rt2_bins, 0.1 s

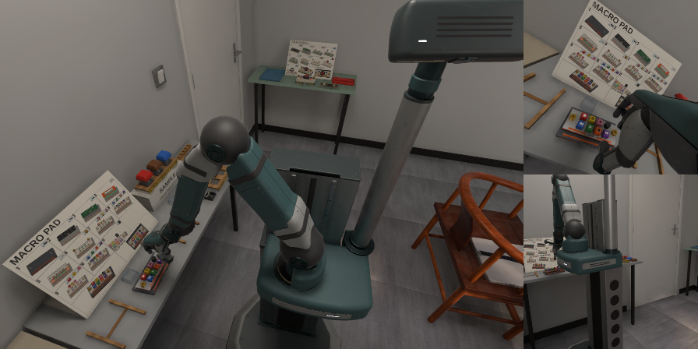R 51 -470 866, 15 -4 -99, -27 -96 0, 32, tips 15 14 108, 16 79 109, 6 44 74. Base. Camera 479 -19 1691, -74 -15 -65, -21 98 1

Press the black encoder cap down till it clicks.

1 128 128 128 128 128 128 169 128 128 128 128 128 128 128 128 128 128 128 128
